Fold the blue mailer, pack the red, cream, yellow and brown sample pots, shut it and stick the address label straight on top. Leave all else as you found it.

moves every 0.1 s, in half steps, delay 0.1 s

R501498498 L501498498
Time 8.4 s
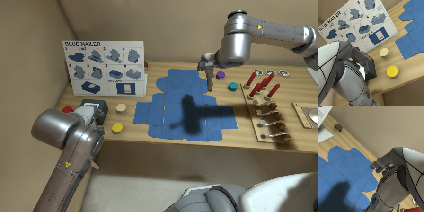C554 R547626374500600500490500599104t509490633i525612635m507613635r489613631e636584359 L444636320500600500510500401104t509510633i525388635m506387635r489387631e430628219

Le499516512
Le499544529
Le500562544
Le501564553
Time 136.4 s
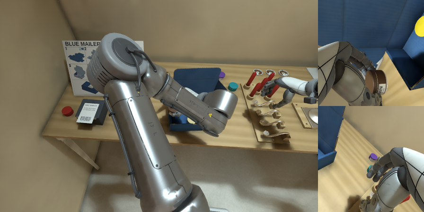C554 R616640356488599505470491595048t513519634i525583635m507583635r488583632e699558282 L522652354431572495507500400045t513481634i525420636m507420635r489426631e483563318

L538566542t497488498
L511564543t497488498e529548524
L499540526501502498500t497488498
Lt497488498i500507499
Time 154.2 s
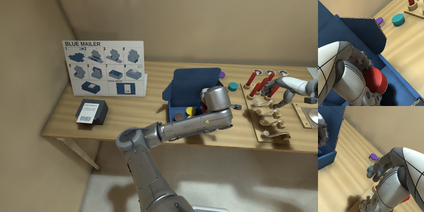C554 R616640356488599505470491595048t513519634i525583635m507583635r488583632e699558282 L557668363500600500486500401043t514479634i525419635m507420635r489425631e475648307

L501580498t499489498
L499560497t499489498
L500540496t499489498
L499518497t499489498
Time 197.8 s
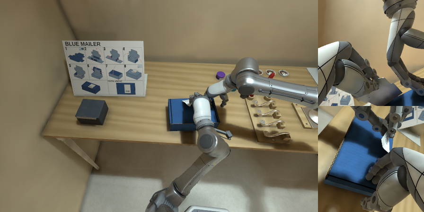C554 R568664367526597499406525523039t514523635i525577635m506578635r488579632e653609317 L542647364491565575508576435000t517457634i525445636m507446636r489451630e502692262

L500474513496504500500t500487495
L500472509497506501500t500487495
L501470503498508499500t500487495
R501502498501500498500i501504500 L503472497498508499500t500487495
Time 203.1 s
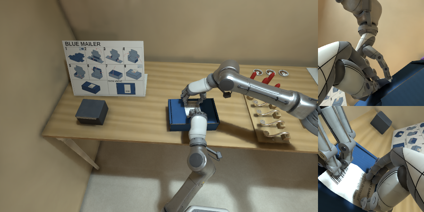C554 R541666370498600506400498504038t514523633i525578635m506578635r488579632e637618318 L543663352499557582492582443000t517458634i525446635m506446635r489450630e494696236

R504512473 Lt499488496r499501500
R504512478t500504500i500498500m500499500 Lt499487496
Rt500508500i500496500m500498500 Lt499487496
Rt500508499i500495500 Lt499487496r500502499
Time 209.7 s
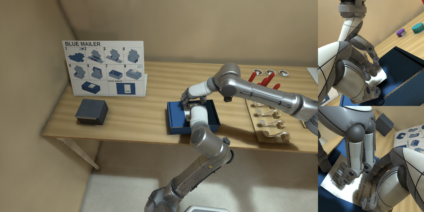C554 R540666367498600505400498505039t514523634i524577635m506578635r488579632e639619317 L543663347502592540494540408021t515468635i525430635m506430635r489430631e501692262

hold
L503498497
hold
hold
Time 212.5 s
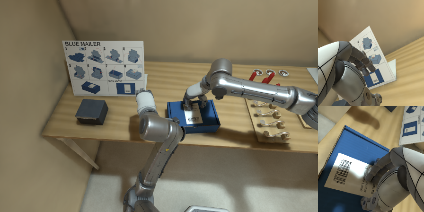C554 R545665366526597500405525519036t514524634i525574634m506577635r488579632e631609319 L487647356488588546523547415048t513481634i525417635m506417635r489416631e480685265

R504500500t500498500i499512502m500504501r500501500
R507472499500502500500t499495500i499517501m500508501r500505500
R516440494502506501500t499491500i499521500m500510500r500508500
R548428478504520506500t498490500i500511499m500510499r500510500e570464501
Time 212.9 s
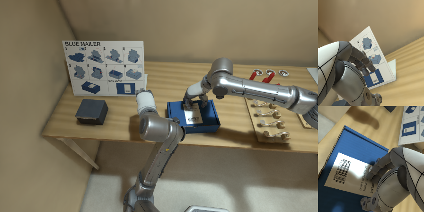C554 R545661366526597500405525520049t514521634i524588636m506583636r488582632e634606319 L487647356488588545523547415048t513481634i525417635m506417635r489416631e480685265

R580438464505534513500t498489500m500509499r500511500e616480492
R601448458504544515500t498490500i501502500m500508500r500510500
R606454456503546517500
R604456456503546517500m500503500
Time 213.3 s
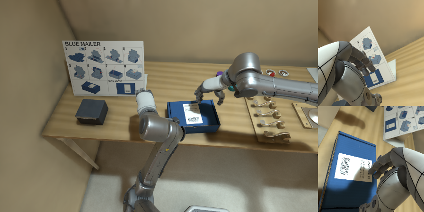C554 R565646358514599499414513549073t511507634i525596635m506595635r488596632e662603315 L487647356488588546523547415048t513481634i525417635m506417635r489416631e480685265

R603456453504546515500
R603456453504546515500
R597458457504544515500
R564474472502528510500
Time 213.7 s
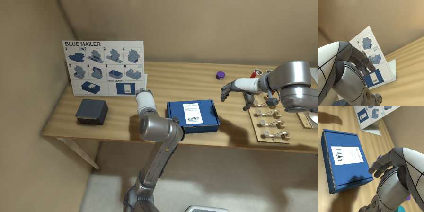C554 R583638349503600500432502573075t511506634i525597635m506596635r488597632e686604304 L487647356488588546523547415048t513481634i525417635m506417635r489416631e479685264

hold
hold
hold
hold
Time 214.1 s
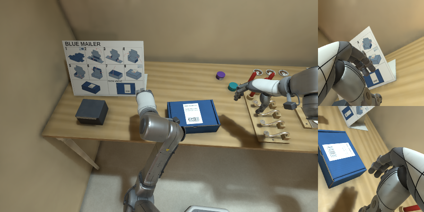C554 R588636348500600501438499578075t511506634i525597635m506596635r488597632e688604302 L487647356488588545523547415048t513481634i525417635m506417635r489416631e479685265

hold
hold
hold
hold
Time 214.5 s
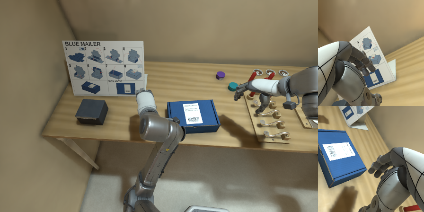C554 R589636347500600500438500578075t511506634i525597635m506596635r488597632e688604302 L487647356488588546523547415048t513481634i525417635m506417635r489416631e479685265

hold
hold
hold
hold
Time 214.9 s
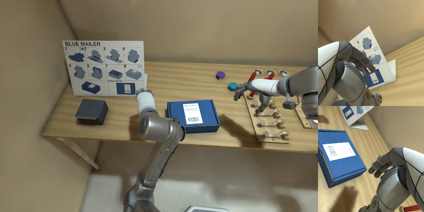C554 R588636347500600500438500578075t511506634i525597635m506596635r488597632e688604302 L487647356488588546523547415048t513481634i525417635m506417635r489416631e479685265

hold
hold
hold
hold
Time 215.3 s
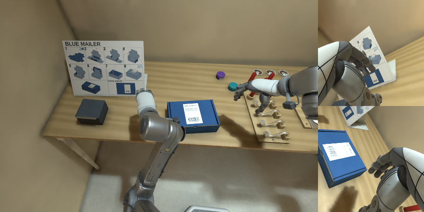C554 R588636347500600500438500578075t511506634i525597635m506596635r488597632e688604302 L487647356488588546523547415048t513481634i525417635m506417635r489416631e479685264

done
